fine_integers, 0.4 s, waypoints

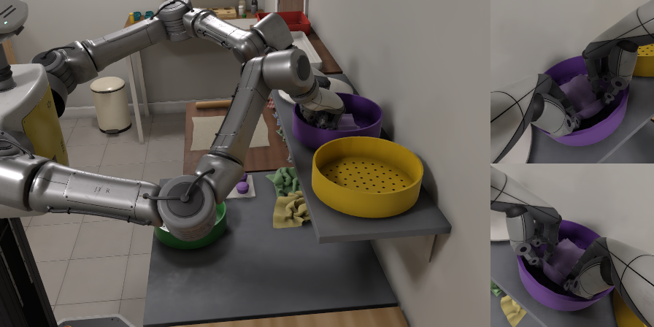R 771 -37 371, -6 26 -96, 98 21 0, 0, tips 17 43 135, 17 59 136, 7 48 71, -11 46 64. L 771 38 370, -5 -26 -97, -98 21 0, 0, tips 17 -43 133, 18 -60 135, 7 -48 69, -11 -46 61. Base. Camera 524 -1027 919, 6 84 -54, 100 -9 -3
77117,-3703,37115,-18374,-22748,-2442,0,1719,4271,13481,1744,5896,13594,732,4781,7094,-1069,4550,6357,77098,3753,37001,18427,-22758,2468,0,1743,-4329,13319,1814,-5969,13463,711,-4830,6897,-1088,-4597,6117,0,0,0

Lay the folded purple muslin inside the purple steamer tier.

77151,-3711,37064,-18373,-22747,-2441,809,1619,3371,13481,1617,6717,13507,662,4711,7855,-1069,4350,7157,77118,3742,36964,18428,-22757,2461,930,1492,-3105,13498,1606,-6791,13619,714,-4676,7785,-1084,-4340,7140,-16,0,-1
